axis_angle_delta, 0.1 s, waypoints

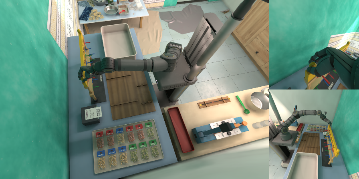R 675 131 342, 55 26 -79, 50 -87 6, 11, tips 13 25 104, 22 45 104, 3 52 105. Base. Camera 492 569 1001, -13 -42 -90, -97 23 3

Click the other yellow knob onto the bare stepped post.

position: 0.0 0.0 0.7; rotation: 0.98 -0.05 -0.21 0.5; gripper: 0.1; thumb: 0.2 2.6 -1.1; index: -0.5 -1.2 -0.6; middle: 0.1 -1.1 -0.4
base: 0.1 -0.1 -0.1
